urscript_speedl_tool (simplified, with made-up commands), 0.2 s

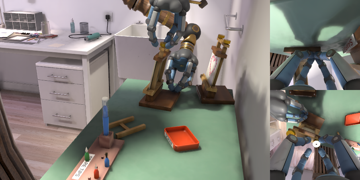R 93 215 942, -15 99 7, -69 -5 -72, 42, tips 0 -31 179, 31 0 179, 0 30 179, -30 0 178. L 167 430 1030, -30 67 -68, 84 52 14, 4, tips 0 8 175, 10 -4 176, -1 -16 179, -15 -1 178. Camera 1283, 0 39 92, 100 -1 0

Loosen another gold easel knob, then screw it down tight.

right: speedl(in_tool([0.007, -0.002, -0.003, 0.00, 0.00, 0.00]), a=5)
right: rq_move(199)
right: set_thumb([0.000, 0.000, 0.000])
right: set_index([0.000, 0.000, 0.000])
right: set_middle([0.000, 0.000, 0.000])
right: set_ring([0.000, 0.000, 0.000])
left: speedl(in_tool([0.000, 0.000, 0.000, 0.00, 0.00, 0.00]), a=5)
left: rq_move(243)
left: set_thumb([0.000, 0.000, 0.000])
left: set_index([0.000, 0.000, 0.000])
left: set_middle([0.000, 0.000, 0.000])
left: set_ring([0.000, 0.000, 0.000])
